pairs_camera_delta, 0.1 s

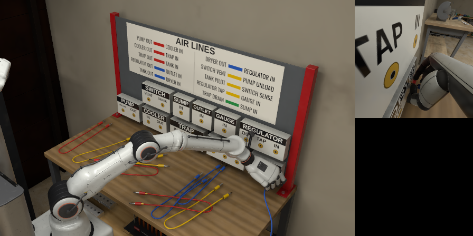R 435 289 1786, 29 54 79, 79 33 -52, 4, tips 24 49 153, 25 88 155, 9 62 102, -14 57 91, -30 56 82. Base. Camera 1251, 0 -85 -53

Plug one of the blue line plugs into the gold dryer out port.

position x=+0 y=-1 z=+1 grip=-4 thumb thumb_x=+2 thumb_y=+14 thumb_z=-7 index index_x=+2 index_y=-12 index_z=-6 middle middle_x=+0 middle_y=+0 middle_z=-5 ring ring_x=+0 ring_y=+0 ring_z=-4 little little_x=+1 little_y=+1 little_z=-4 | base forward=+0 left=+0 turn_left=+0.0
